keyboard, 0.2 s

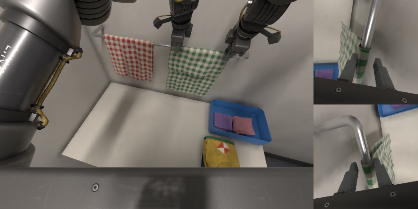R 310 295 466, 12 90 41, -25 43 -87, 33. L 100 294 529, 11 91 40, 25 -42 87, 34. Base. Head 0 56. Camera 758, 0 83 56, 100 0 0

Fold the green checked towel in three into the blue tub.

R> a4 f2 L> x1
